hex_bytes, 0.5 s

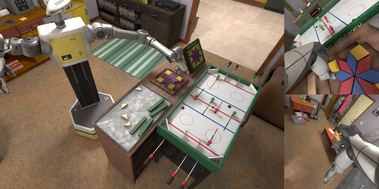R -733 691 651, 0 100 0, 5 0 -100, 104, tips 9 -10 133, 25 112 135, 7 113 135, -11 113 131. L 328 1060 1082, -14 98 12, -76 -18 63, 34, tips 13 -16 134, 16 -86 135, 7 -47 80, -11 -43 71. Base. Camera 1129, 0 77 64, 100 0 0

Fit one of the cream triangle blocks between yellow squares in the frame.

80080080080080080000080080080080080080080080080080080080086D82E7A0800800800AB1800800800800800800800800800800800800800800800
